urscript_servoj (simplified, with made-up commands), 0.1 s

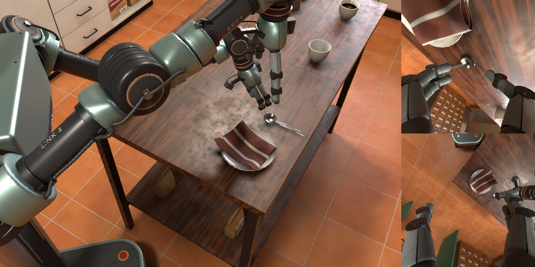R joints 111 -20 4 8 -114 -68, 623 -14 410, 0 0 -100, 0 100 0, 126, tips 0 -75 146, 12 74 147, -12 74 147. L joints 49 0 65 8 -94 -77, 715 207 99, 33 -14 -93, -16 97 -20, 60, tips 0 40 141, 12 -37 139, -12 -37 139. Torso joints 760. Camera 357 -608 951, 13 64 -76, 98 -21 -1
right: servoj([1.9379, -0.3578, 0.0785, 0.1363, -1.9909, -1.1789])
right: rq_move(0)
right: set_thumb([0.000, -0.075, 0.146])
right: set_index([0.012, 0.074, 0.147])
right: set_middle([-0.012, 0.074, 0.147])
left: servoj([0.8554, 0.0016, 1.1263, 0.1389, -1.6358, -1.3416])
left: rq_move(134)
left: set_thumb([0.000, 0.040, 0.141])
left: set_index([0.012, -0.037, 0.139])
left: set_middle([-0.012, -0.037, 0.139])
set_torso([0.760])

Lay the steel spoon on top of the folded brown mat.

left: servoj([0.8835, -0.0046, 1.0500, 0.0905, -1.5737, -1.4009])
left: set_thumb([0.000, 0.039, 0.138])
left: set_index([0.012, -0.038, 0.139])
left: set_middle([-0.012, -0.038, 0.139])
